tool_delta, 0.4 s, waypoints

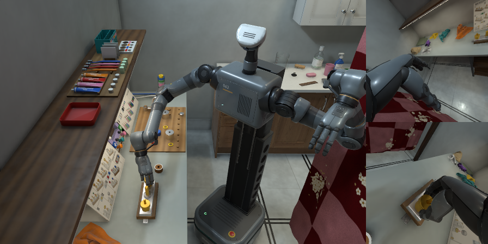R -176 1075 951, 0 100 1, 29 1 -96, 38, tips 16 19 123, 26 74 125, 6 74 124, -13 40 59. L 485 614 724, 0 100 0, 69 0 72, 96, tips 17 13 122, 29 -106 123, 6 -107 125, -18 -107 121. Base. Camera 1158, 0 60 80, 100 0 0

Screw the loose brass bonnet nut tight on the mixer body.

R500501499499500595485t503518496i499493499m500491498r500501497 L500501500500500500500 B500500500
